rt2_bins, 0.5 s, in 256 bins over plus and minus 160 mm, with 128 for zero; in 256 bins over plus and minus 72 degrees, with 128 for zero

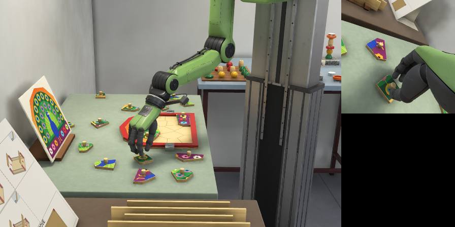R 460 -151 819, 6 -6 -100, 99 10 5, 22, tips 15 28 124, 24 64 125, 6 66 125, -10 40 66. Base. Camera 1354 793 1404, -69 -64 -34, -68 73 1

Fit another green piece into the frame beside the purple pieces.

0 128 128 120 128 127 128 236 128 132 128 128 122 128 128 122 128 128 128 128 128 128 128
